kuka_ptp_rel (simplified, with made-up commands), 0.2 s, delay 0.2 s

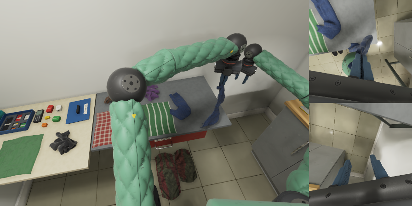R joints 83 68 -66 92 87 -107 93, 771 -577 910, 0 0 -100, 94 35 0, 47. L joints 129 -5 -105 79 -48 82 45, 648 -324 1073, -1 0 -100, -52 -85 0, 3. Torso joints 450. Base. Camera 145 148 1645, 64 -13 -75, -28 -96 -7

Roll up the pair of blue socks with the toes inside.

L: PTP_REL {A1 -1.63, A2 -0.80, A3 -0.19, A4 -2.41, A5 -0.87, A6 0.72, A7 -3.47}
L: GRIP(1.3)
